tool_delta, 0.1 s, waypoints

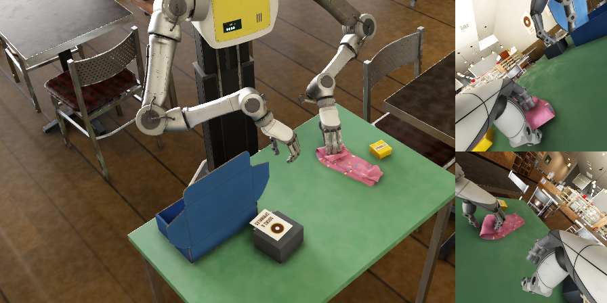R 87 1416 1473, 0 100 0, 90 0 -44, 36, tips 14 25 134, 25 77 135, 7 77 135, -11 77 131. L 254 1510 1589, 4 96 -28, -14 29 95, 48, tips 13 -19 134, 25 -83 135, 7 -83 135, -11 -83 131. Base. Camera 1536, -5 69 73, 100 8 0

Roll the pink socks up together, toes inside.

R500500501500500500499t500500500i500500500r500500499 L499499504494500500489t501494500i500506500m500506500r500506500 B500500500
